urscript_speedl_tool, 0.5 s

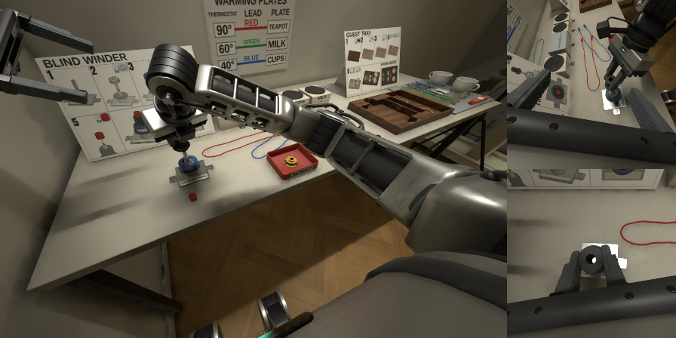R -190 252 355, -37 82 44, 76 0 65, 29. L -305 91 334, 78 48 41, 21 42 -88, 110. Camera 1234, 0 71 70, 100 0 0

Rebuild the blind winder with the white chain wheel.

speedl(in_tool([-0.036, -0.001, 0.047, 0.00, 0.00, 0.00]), a=5) # right
rq_move(212) # right
speedl(in_tool([0.000, 0.000, 0.000, 0.00, 0.00, 0.00]), a=5) # left
rq_move(0) # left
